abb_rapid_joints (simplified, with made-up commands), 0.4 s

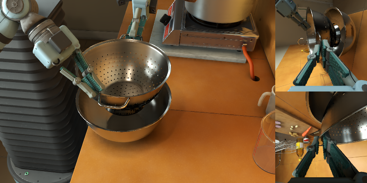R joints 21 60 127 36 -95 59, 448 -435 224, 68 -32 -66, 53 84 14, 8. L joints 67 -20 29 61 -82 13, 509 -183 220, -10 -94 -34, 0 34 -94, 5. Torso joints 416. Camera 605 -880 638, -9 73 -68, 99 12 0
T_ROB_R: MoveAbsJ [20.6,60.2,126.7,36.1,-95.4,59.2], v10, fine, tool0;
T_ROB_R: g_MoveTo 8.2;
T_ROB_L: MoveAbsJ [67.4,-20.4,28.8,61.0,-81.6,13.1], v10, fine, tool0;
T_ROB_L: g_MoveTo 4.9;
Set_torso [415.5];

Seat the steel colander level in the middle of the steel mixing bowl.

T_ROB_R: MoveAbsJ [20.2,60.0,127.1,35.6,-95.8,57.8], v150, fine, tool0;
T_ROB_R: g_MoveTo 0.0;
T_ROB_L: MoveAbsJ [66.5,-20.4,30.4,60.7,-81.9,13.0], v150, fine, tool0;
T_ROB_L: g_MoveTo 0.0;
Set_torso [371.5];
